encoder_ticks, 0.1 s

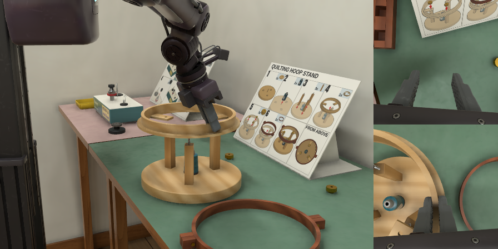R joints 78 61 -102 130 -54 -36 -55, 405 -156 192, 39 16 -91, 37 -93 0, 8. L joints 90 67 -120 112 -43 -24 -58, 477 292 150, 37 -3 -93, -6 -100 0, 46. Torso joints 879. Base. Camera 218 -1120 471, 12 95 -27, 99 -13 0
2935,2744,882,3529,1431,1642,1425,8,3070,2815,688,3321,1559,1780,1393,46,879,0,0,2048

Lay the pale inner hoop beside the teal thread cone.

2923,2754,877,3519,1454,1639,1404,0,3026,2839,677,3311,1590,1740,1446,46,879,0,0,2048
